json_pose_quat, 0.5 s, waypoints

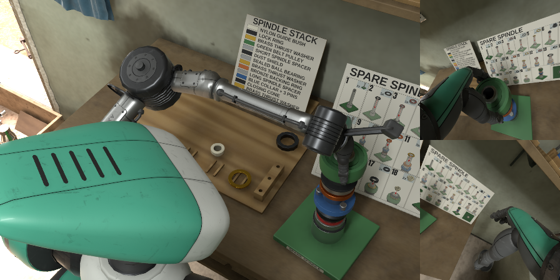R 468 -407 404, 2 0 -100, 100 3 2, 96, tips 15 -12 123, 21 106 124, 4 106 125, -13 107 122, -28 104 102. L 485 -132 287, 12 -19 -98, -88 -48 -2, 82, tips 14 2 124, 23 -94 125, 6 -95 126, -10 -43 55, -22 -42 51. Base. Camera -149 -341 1050, 51 44 -74, 61 -79 -5
{"right": {"position": [0.468, -0.407, 0.404], "rotation": [0.007, 0.696, 0.718, 0.007], "gripper": 0.096, "thumb": [0.015, -0.012, 0.123], "index": [0.021, 0.106, 0.124], "middle": [0.004, 0.106, 0.125], "ring": [-0.013, 0.107, 0.122], "little": [-0.028, 0.104, 0.102]}, "left": {"position": [0.485, -0.132, 0.287], "rotation": [0.050, 0.853, -0.509, 0.100], "gripper": 0.082, "thumb": [0.014, 0.002, 0.124], "index": [0.023, -0.094, 0.125], "middle": [0.006, -0.095, 0.126], "ring": [-0.010, -0.043, 0.055], "little": [-0.022, -0.042, 0.051]}, "base": [0.000, 0.000, 0.000]}

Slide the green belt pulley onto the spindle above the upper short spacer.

{"right": {"position": [0.466, -0.407, 0.405], "rotation": [0.008, 0.696, 0.718, 0.007]}, "left": {"position": [0.484, -0.131, 0.270], "rotation": [0.052, 0.852, -0.511, 0.100], "gripper": 0.068, "thumb": [0.017, -0.045, 0.119], "index": [0.022, -0.069, 0.125], "middle": [0.006, -0.072, 0.122], "ring": [-0.011, -0.042, 0.056]}}
